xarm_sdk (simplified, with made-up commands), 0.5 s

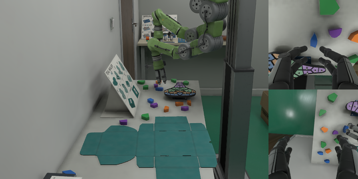R 343 -404 221, 0 0 -100, 0 100 0, 126, tips 18 -74 147, 18 74 147, -18 74 147, -18 -74 147. L 330 -167 68, -21 3 -98, -12 -99 0, 32, tips 18 24 146, 18 -24 146, -18 -24 146, -18 24 146. Base. Camera 440 1956 769, 4 -94 -34, -100 -3 -3
right.set_servo_cartesian([343.4, -404.3, 221.2, 179.9, -0.1, 180.0])
right.set_gripper_position(850)
right.move_thumb(18.4, -73.8, 146.7)
right.move_index(18.4, 73.6, 146.7)
right.move_middle(-18.4, 73.6, 146.7)
right.move_ring(-18.4, -73.6, 146.7)
left.set_servo_cartesian([329.7, -166.7, 68.3, -179.7, 12.1, -6.7])
left.set_gripper_position(218)
left.move_thumb(18.4, 24.2, 146.3)
left.move_index(18.4, -24.1, 146.3)
left.move_middle(-18.4, -24.1, 146.3)
left.move_ring(-18.4, 24.2, 146.3)
base.move(0.0, 0.0, 0.0)

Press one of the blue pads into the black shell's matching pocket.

right.set_servo_cartesian([343.2, -404.1, 221.3, 180.0, 0.0, 180.0])
left.set_servo_cartesian([329.1, -168.4, 54.1, -180.1, 13.0, -7.5])
left.set_gripper_position(222)
left.move_thumb(18.4, 24.5, 146.4)
left.move_index(18.4, -24.1, 146.1)
left.move_middle(-18.4, -24.1, 146.1)
left.move_ring(-18.4, 24.2, 146.1)
base.move(0.1, 0.0, 0.0)
